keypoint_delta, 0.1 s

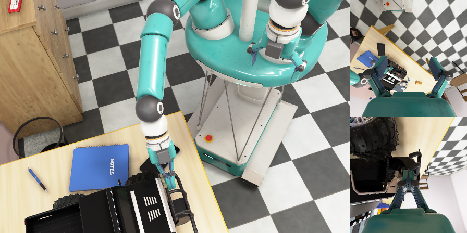R -84 937 379, 17 81 -56, 96 0 30, 0. L 186 671 553, 0 100 0, 86 0 -51, 96. Camera 1083, -6 84 54, 100 8 0

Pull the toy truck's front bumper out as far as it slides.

R504513491495499499504499501 L500500500
